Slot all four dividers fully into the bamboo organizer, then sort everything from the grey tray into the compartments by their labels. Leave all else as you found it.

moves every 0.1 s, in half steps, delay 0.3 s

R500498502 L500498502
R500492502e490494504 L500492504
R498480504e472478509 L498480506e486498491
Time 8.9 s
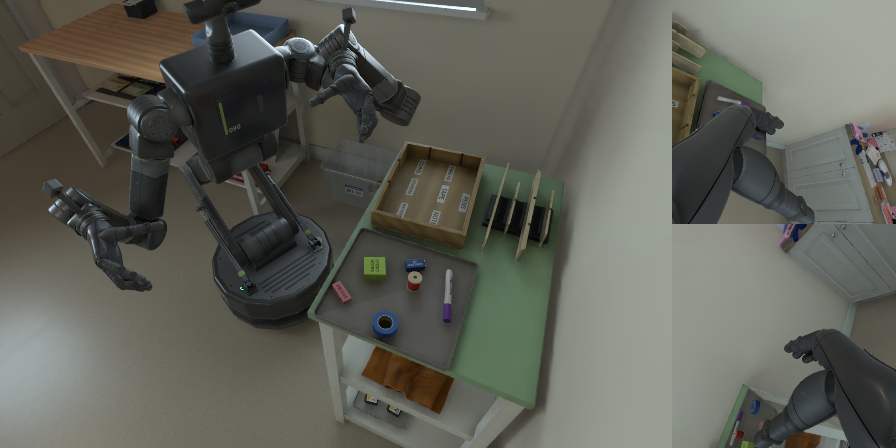C549 R402646357600504498497522402096t515488623i521606624m504606625r487607622l472604602e349706425 L494612415454513412414469540096t515512623i521394624m504394625r487393622l472396602e534657499

R498466506498500500500e461460514 L498466506498500500500e477494487
R498454506e459446516 L496456506e472484489
R500446504e459438510 L498446506e472470493
R500442502e464434504 L500442504e474462491
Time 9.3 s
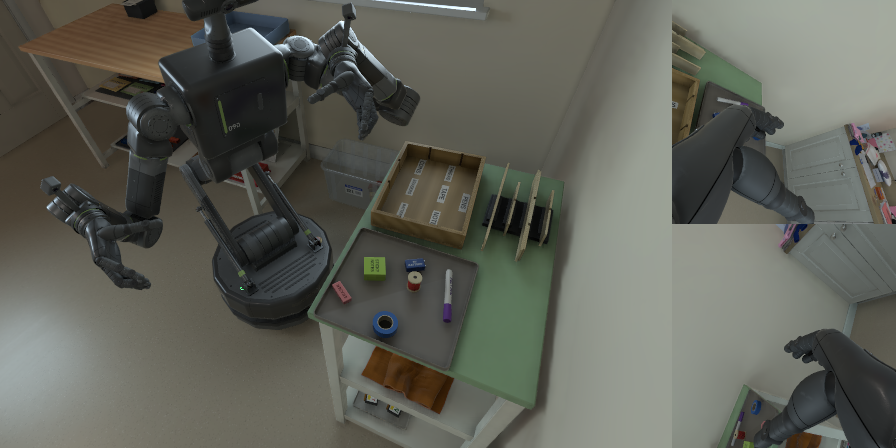C549 R402644358600504498497522402096t515488623i521606624m504606625r487607622l472604602e347704425 L494609416454513412414469540096t515512623i521394624m504394625r487393622l472396602e533657498

R500448502e472440507 L500450502500500498500e476464497
R500454502e478444509 L502454500e478466501
R502454502e482446509 L502454500e480466501
R502454502e482446507 L502456502e480466501
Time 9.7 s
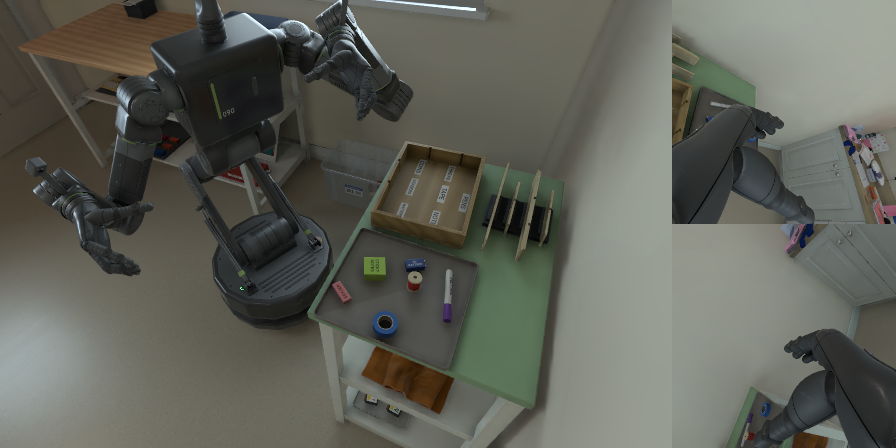C549 R402632358600504498498521402096t515488623i521606624m504606625r487607622l472604602e338691427 L493598416454512412414469541096t515512623i521394624m504394625r487393622l472396602e528651496

R502456500e482448507 L502458502e482468503
R502458500e484448507 L502458502e482468501
R502456500e484448507 L504456500e482466499
R502456502e482446505 L504458500500500502500e482466497
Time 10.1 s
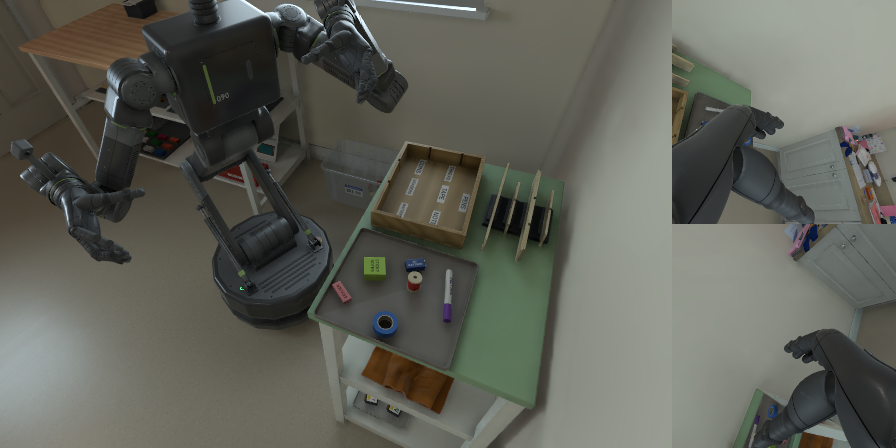C549 R402623358600504498498521402096t515488623i521606624m504606625r487607622l472604602e334680428 L493589416454513412414470541096t515512623i521394624m504394625r487393622l472396602e523643496

R502458502e482448505 L502460500e482470497
R502458502e482448505 L502460500e480470495
R502460500e482448507 L504462500e478472493
R502468500e481448511 L504470500e476478495
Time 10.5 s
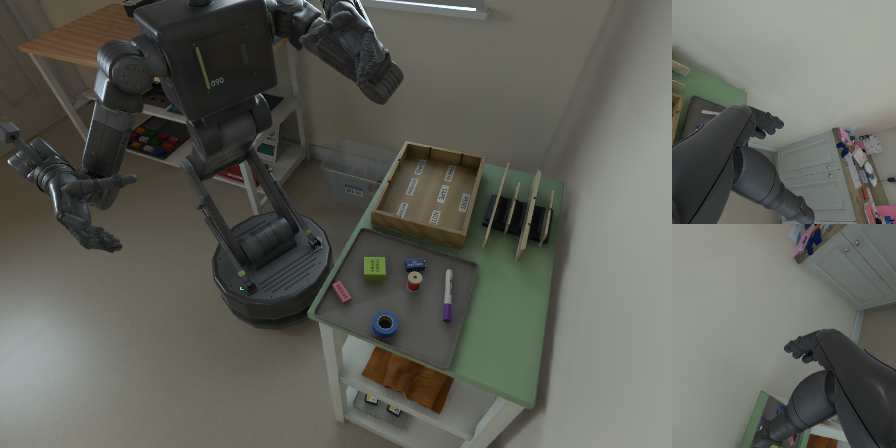C549 R402615358600504498497521402096t515488623i521606624m504606625r487607622l472604602e330669429 L493580416454512412414469541096t515512623i521394624m504394625r487393622l472396602e520637496

R502480500e481460513 L504482502e476490495
R502494502502500500500e486480507 L502494502e482502491
Re492494502 Le490504492
hold
